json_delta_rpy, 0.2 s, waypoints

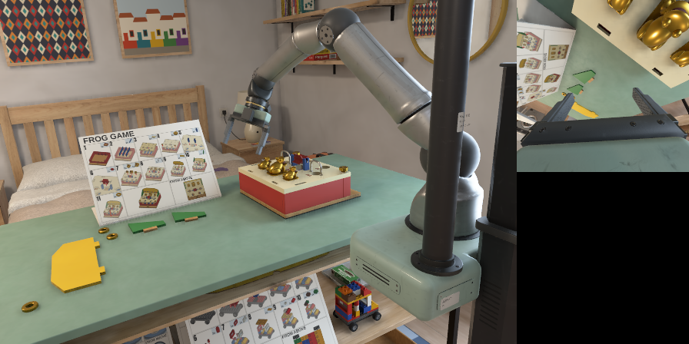R 616 232 213, -4 44 -90, -75 -61 -26, 110. Base. Camera -524 722 502, 86 -41 -29, -45 -89 -7

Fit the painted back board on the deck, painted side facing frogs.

{"arm": {"position": {"x": -0.4, "y": 0.5, "z": 0.0}, "rotation": {"roll": -0.1, "pitch": 0.0, "yaw": 0.0}}, "base": {"forward": -0.8, "left": 42.2, "turn_left": 0.0}}
